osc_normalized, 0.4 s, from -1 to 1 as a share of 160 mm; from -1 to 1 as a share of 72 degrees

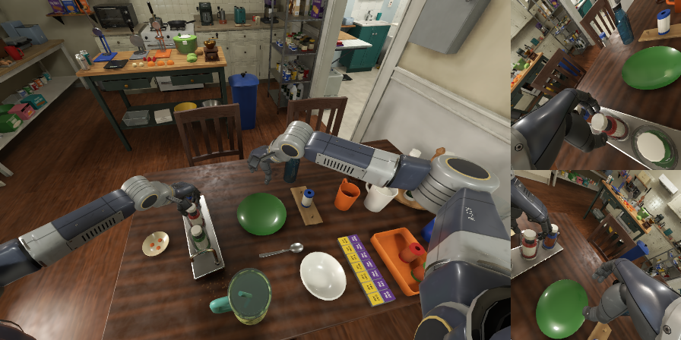R 572 -52 289, 0 0 -100, 85 53 0, 56, tips 15 11 125, 24 82 126, 6 83 126, -10 40 66, -22 39 60. L 536 200 179, -1 0 -100, -92 39 1, 44, tips 15 -18 124, 24 -77 125, 7 -76 125, -10 -40 66, -21 -39 60. Base. Camera 115 -5 778, 70 -5 -71, -7 -100 0

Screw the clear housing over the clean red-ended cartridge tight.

[0.000, 0.000, 0.000, 0.000, 0.000, 0.000, -0.17, 0.000, 0.000, 0.000, 0.000, 0.000, 0.000, 0.000, 0.000, 0.000, 0.000, 0.000, 0.000, 0.000, 0.000, 0.000, 0.002, 0.003, 0.002, 0.000, -0.002, 0.573, 0.07, 0.000, 0.000, 0.000, 0.000, 0.000, 0.000, 0.000, 0.000, 0.000, 0.000, 0.000, 0.000, 0.000, 0.000, 0.000, 0.000, 0.000, 0.000]
